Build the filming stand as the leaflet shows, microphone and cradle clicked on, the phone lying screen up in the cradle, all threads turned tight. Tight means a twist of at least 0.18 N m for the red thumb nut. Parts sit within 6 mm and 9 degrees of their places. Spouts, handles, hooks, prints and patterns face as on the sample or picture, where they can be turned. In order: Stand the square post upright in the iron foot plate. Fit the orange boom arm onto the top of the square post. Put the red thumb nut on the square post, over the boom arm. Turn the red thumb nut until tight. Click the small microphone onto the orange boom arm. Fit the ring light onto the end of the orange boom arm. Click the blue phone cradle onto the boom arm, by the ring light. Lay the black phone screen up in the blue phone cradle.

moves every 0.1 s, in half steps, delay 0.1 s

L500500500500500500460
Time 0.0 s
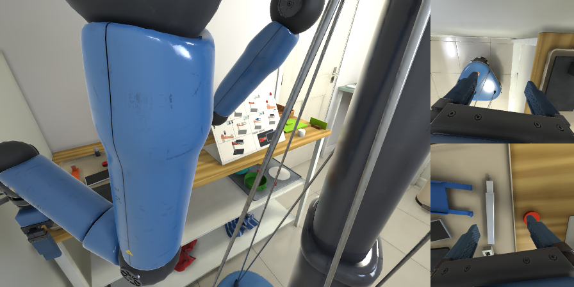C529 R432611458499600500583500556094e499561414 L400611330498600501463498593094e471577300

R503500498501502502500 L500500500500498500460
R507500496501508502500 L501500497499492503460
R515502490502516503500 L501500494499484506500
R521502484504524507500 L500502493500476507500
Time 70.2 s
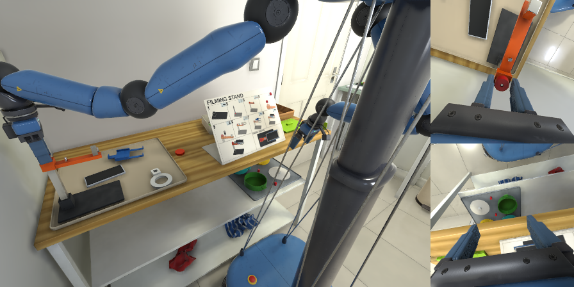C529 R602625465482594530414500449094e659559384 L372581374500600500571500430034e450538377

L500500500499400502500
L499500502502400501500
L500498500502400501500
L500498500502400501500
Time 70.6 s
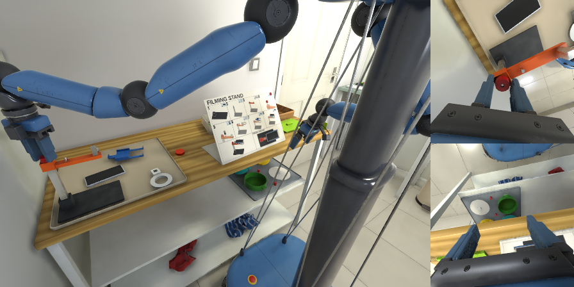C529 R602625465482594530414500449094e659559384 L372581374500600500600500507034e451538376

L500500500500400500500
L500500500500400500500
L500498500499400502500
L500500500501400503500
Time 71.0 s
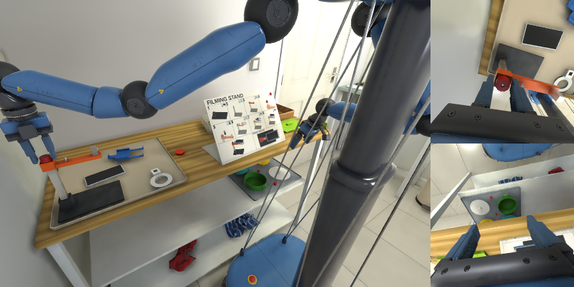C529 R602625465482594530414500449094e659559384 L372581374499600500568501574034e451538377

L500500500502410501500
L500500500500428500500
L500498500500454500500
L500498500500480500500
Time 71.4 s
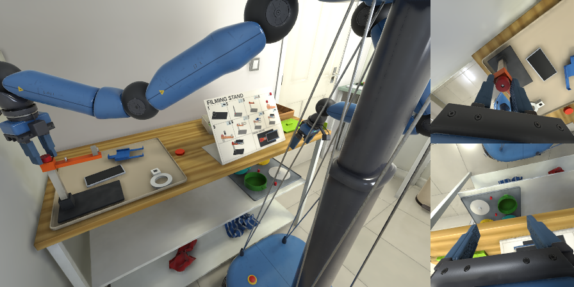C529 R602625465482594530414500449094e659559384 L372581374499600500520500598034e451538377

hold
hold
L500500500500502500466
hold
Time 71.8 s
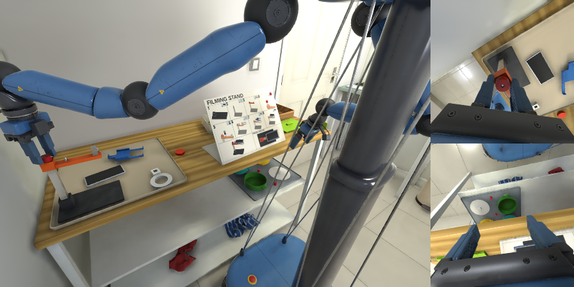C529 R602625465482594530414500449094e659559384 L372581374499600500518501598034e451538377

L500500500500500500500
hold
hold
hold
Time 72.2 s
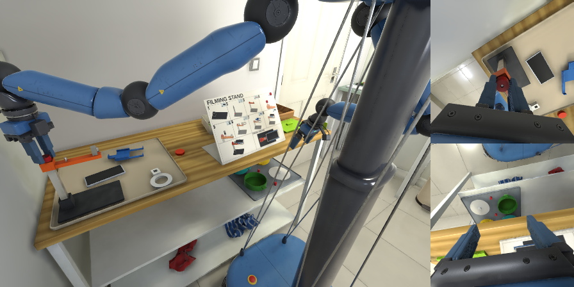C529 R602625465482594530414500449094e659559384 L372581374499600500518501598025e451538377

L502498501500504500500
L502498501500522500500
L500498500500546500500
L500498500500574500500
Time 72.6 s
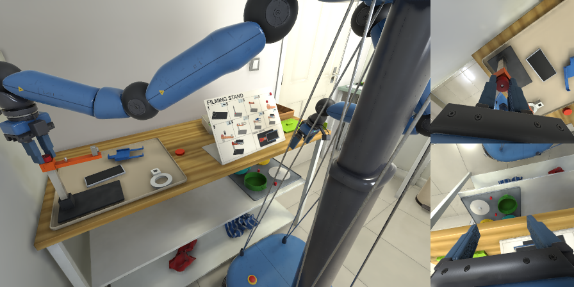C529 R602625465482594530414500449094e659559384 L372581374499600500535501594025e451539377

L500498500500592500500
L500498500500598500500
L500498500500600500500
L502498501500602500500
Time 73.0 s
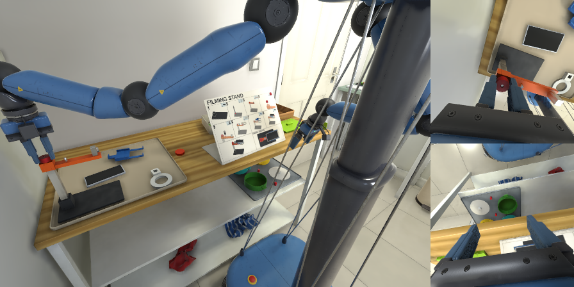C529 R602625465482594530414500449094e659559384 L372581374499600500583501555025e451538377

L502498501500600500500
L502498501499600497500
L502498501499600497500
L503498499499600497500
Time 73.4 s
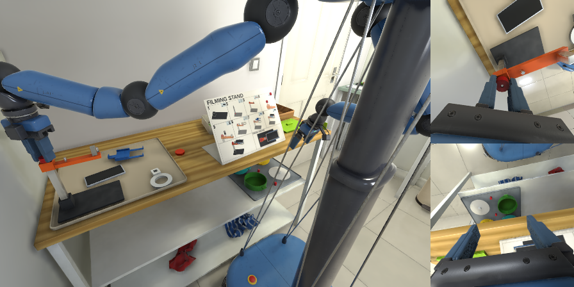C529 R602625465482594530414500449094e659559384 L372581374499600500596501473025e451538377

L503498499501602498500
L503498499499602497500
L503498499498600499500
L503498499499600497500
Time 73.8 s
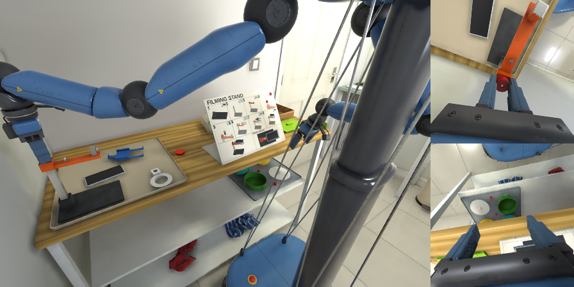C529 R602625465482594530414500449094e659559384 L372581374499600500551500414025e451538377

L503498499499602497500
L503498499498602499500
L503498499498600499500
L500498500498600499500
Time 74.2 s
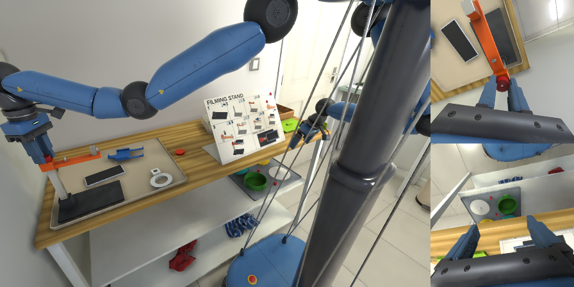C529 R602625465482594530414500449094e659559384 L372581374499600500477500403025e451538377

L500498500497600498500
L500498500497600498500
L501498498498598499500
L501498498498582499500
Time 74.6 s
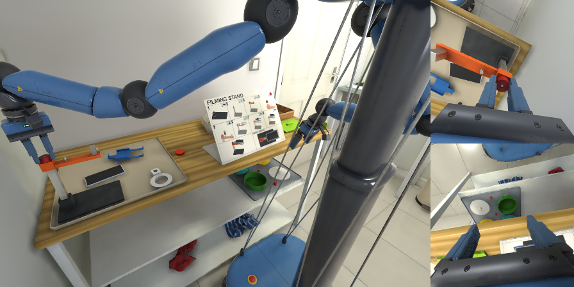C529 R602625465482594530414500449094e659559384 L372581374500600499422499437025e450538377

L503498499498564499500
L503498499498550499500
L503498499498542499500
L501498498498540499500
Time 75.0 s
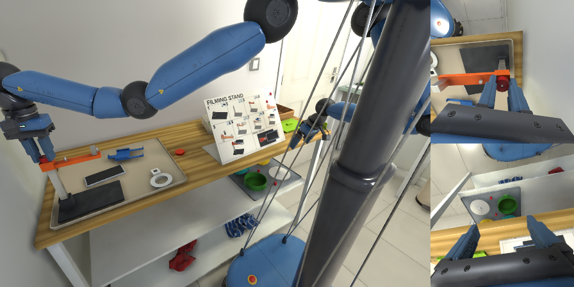C529 R602625465482594530414500449094e659559384 L372581374500600499402499478025e451538377

L500498500498540499500
L502498501498542499500
L502498501499540502500
L502498501499524502500
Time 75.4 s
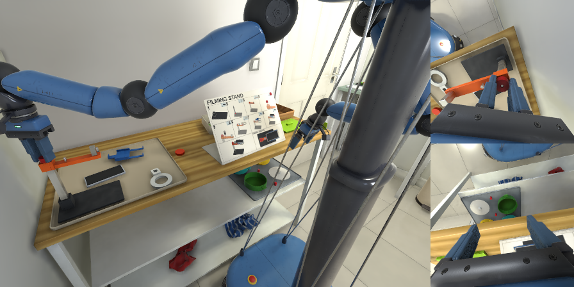C529 R602625465482594530414500449094e659559384 L372581373500600499400500507025e450538377

hold
hold
L502498501500504500512
hold
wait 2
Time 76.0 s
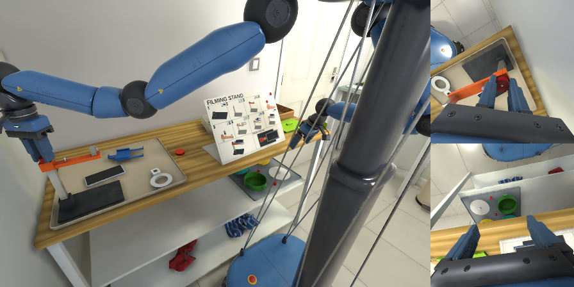C529 R602625465482594530414500449094e659559384 L372581373500600499401500513025e450538377

hold
hold
L500496500
L500486500
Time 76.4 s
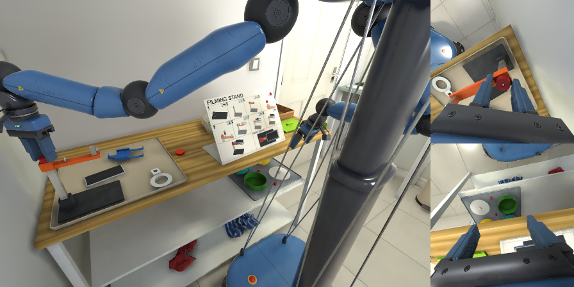C529 R602625465482594530414500449094e659559384 L372581374500600499401500514037e451538377

L500474504501500503500
L497468517502494505500
L498472533502488508500
L496496553505484512500
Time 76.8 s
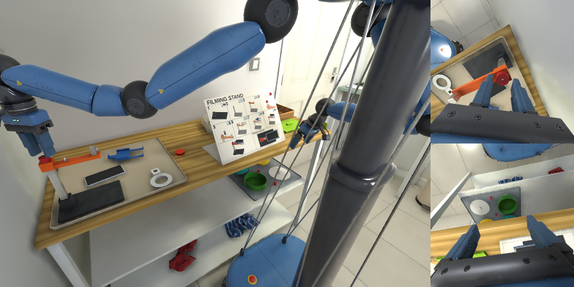C529 R602625465482594530414500449094e659559384 L372577375498600499401498513037e451538378

L495526571506478515500
L497540588509472517500
L499538596511470518500
L505532599514470517500
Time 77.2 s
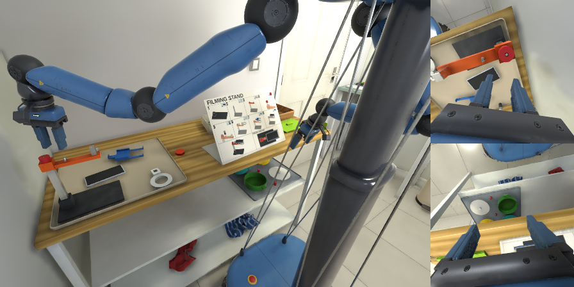C529 R602625465482594530414500449094e659559384 L371581393485599503401485493037e457547386

L510526597515470515500
L510520585514474512500
L508514571513480510500
L505508549510486506500
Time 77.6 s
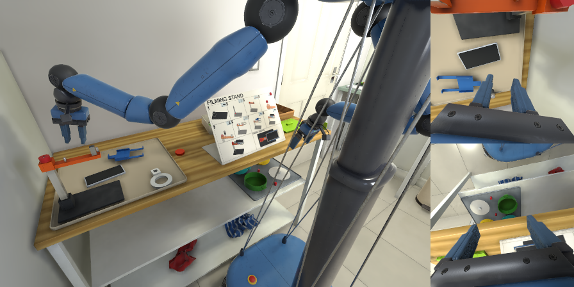C529 R602625466482594530414500449094e659559384 L372586411475596508406478473037e462553392

L502506529507490504500
L502502513
hold
hold
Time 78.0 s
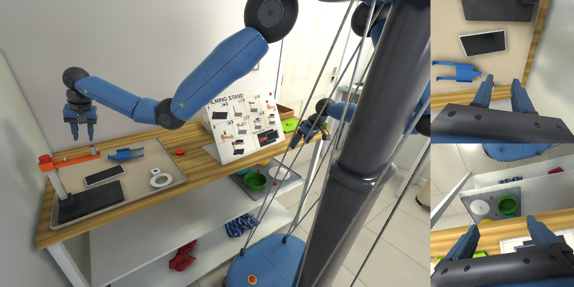C529 R602625465482594530414500449094e659559384 L373588418471595511410476464037e465555394

hold
L500500500 B500503500
B500511500
B500523500
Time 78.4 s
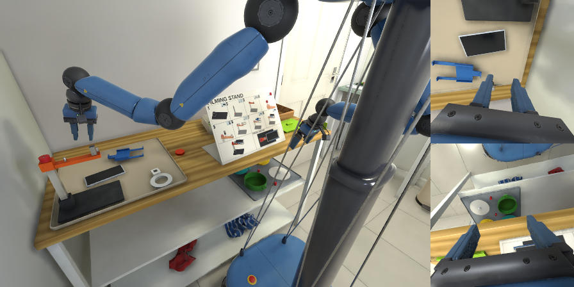C529 R601625465482594530414500449094e657559383 L373587418470595511410476465037e463555394

B500534501
B501541501
B501544501
B501542501
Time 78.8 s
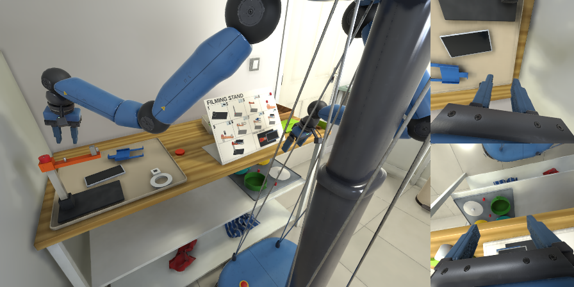C529 R585625456482594530414500449094e643559375 L357588408471595511410476464037e449555385

B500536500
B500526500
B500515500
hold
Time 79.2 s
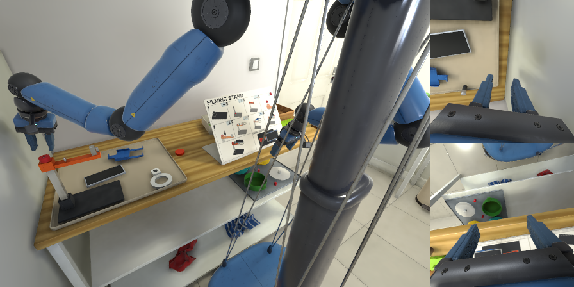C529 R574625450482594531414500449094e632559369 L345588402471595511410477464037e438555379

hold
hold
hold
hold
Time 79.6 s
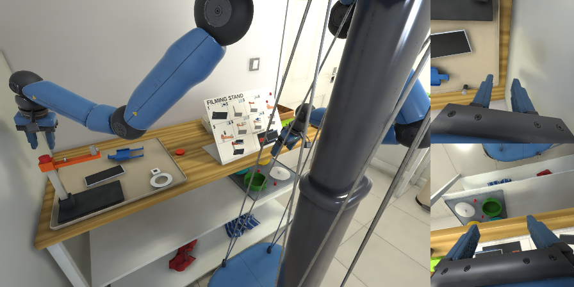C529 R575625451482594530414500449094e632559369 L347587403471595511410476464037e438555379

hold
hold
hold
hold
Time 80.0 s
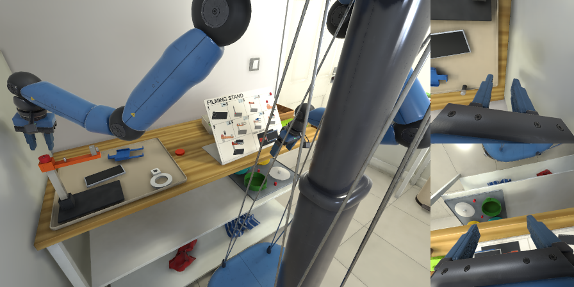C529 R574625450482594530414500449094e632559369 L346588402471595511410476464037e438555379

hold
L502502508502498501500
L504508518503494502500
L509516537508488502500
